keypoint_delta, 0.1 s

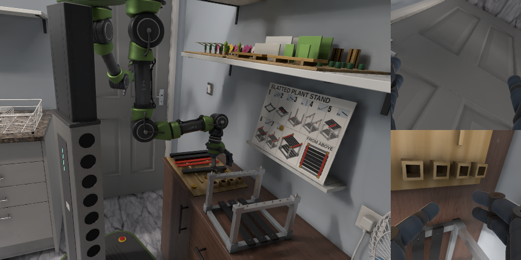R 187 542 1087, 47 87 14, 70 -46 55, 40, tips 0 -29 146, 12 28 147, -12 28 147. L -470 361 1947, 1 88 48, -74 33 -59, 126, tips 0 75 145, 12 -74 147, -12 -74 147. Base. Camera 1471, 3 32 95, 100 -8 0

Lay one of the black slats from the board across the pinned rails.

R498520534474505526502503487t500501500i500500500m500500500 L500500500500500500500500500 B500500500
